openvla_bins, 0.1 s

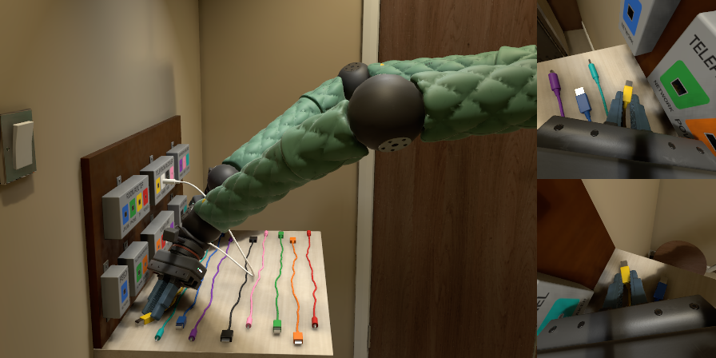R -189 125 1681, -36 57 74, 86 -10 50, 14. L -225 259 1151, -42 80 -41, -80 -12 59, 14. Base. Camera 1300, 0 -98 -20

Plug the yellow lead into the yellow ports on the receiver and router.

129 123 127 128 128 128 1 130 122 127 128 128 128 1 128 128 128
